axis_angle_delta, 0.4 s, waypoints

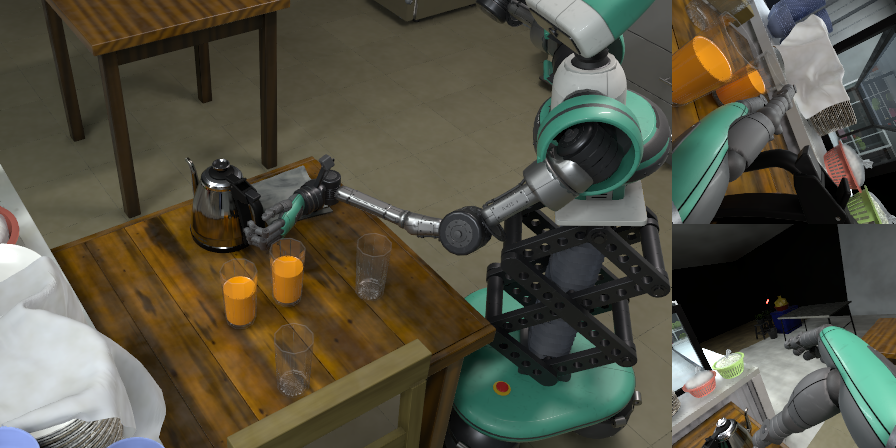R 508 -92 499, 55 70 -46, 83 -41 37, 96, tips 15 -12 123, 21 106 124, 4 106 125, -13 107 122, -28 104 102. L 729 303 128, 95 29 13, 27 -95 17, 0, tips 64 -96 80, 23 -80 105, 5 -84 111, -14 -79 106, -32 -68 91. Camera 348 1511 1198, 11 -75 -65, -98 -19 5

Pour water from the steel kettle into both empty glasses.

right position: 0.0 0.0 0.0
left position: 2.0 -1.8 -1.4; rotation: 0.09 0.04 -0.99 0.5; index: 0.0 0.0 0.0; middle: 0.0 0.0 0.0; little: 0.0 0.0 0.0
